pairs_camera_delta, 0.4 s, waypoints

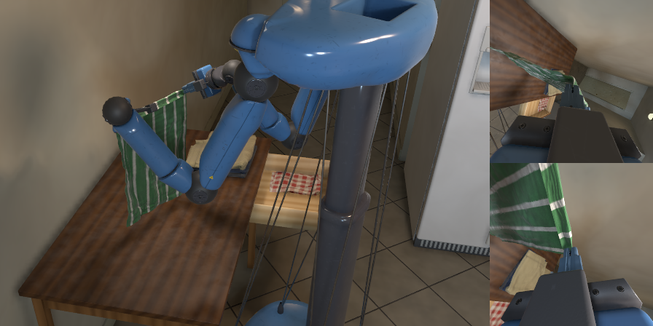R -193 -252 1799, -72 13 68, -38 -89 -23, 2. L -361 -133 1601, -13 1 99, -4 -100 1, 2. Base. Camera 2041, 3 -84 -54

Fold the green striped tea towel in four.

R: position x=+1 y=+3 z=+2 rotation rx=-0.3 ry=+0.3 rz=-0.3 grip=-1 | L: position x=+0 y=+4 z=+0 rotation rx=+8.7 ry=+2.1 rz=-13.1 grip=-1 | base forward=+0 left=+0 turn_left=+0.0
